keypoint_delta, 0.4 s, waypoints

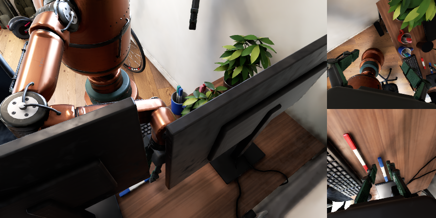R -54 771 236, -21 95 -24, 54 -9 -84, 36. L 122 470 765, 0 100 -1, -17 -1 -98, 138. Camera 822, 0 82 57, 100 0 0

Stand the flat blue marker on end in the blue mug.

R500508500502498493494500505 L500500500
